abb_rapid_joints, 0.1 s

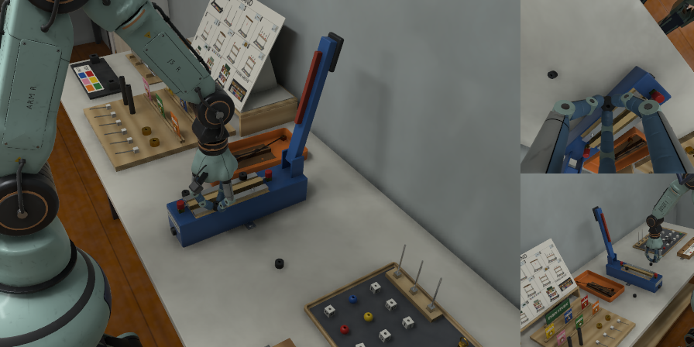R joints 3 8 131 1 32 -105, 333 -17 138, 0 1 -100, -19 98 0, 14, tips 0 -14 146, 14 7 146, -13 7 146. Torso joints 268. Base. Camera 13 -769 863, 39 68 -62, 87 -49 0
MoveAbsJ [3.0,8.3,130.9,1.3,32.5,-105.3], vmax, fine, tool0;
g_MoveTo 13.9;
Set_thumb [0.0,-14.1,146.0];
Set_index [13.7,7.2,146.0];
Set_middle [-13.3,7.4,145.7];
Set_torso [267.5];
Set_base [0.0,0.0,0.0];

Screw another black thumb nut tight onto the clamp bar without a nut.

MoveAbsJ [-0.1,8.3,131.0,0.5,32.5,-129.0], vmax, fine, tool0;
g_MoveTo 0.0;
Set_thumb [0.0,-4.2,141.0];
Set_index [0.5,0.1,138.4];
Set_middle [-0.9,0.8,139.0];
